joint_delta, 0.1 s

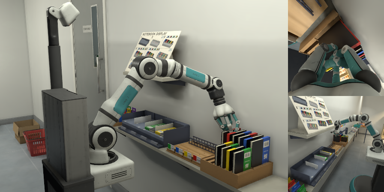R joints 7 31 80 -24 62 95, 690 -165 164, 10 -37 -92, -4 -93 37, 20, tips 0 -5 144, -14 5 117, 12 21 146, -13 21 146, 20 7 91. Torso joints 559. Base. Camera -464 -1158 637, 53 82 -19, 84 -55 -2

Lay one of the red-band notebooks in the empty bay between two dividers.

R499491491500516494485t500521482i497501496m493485492r508486492l500499503
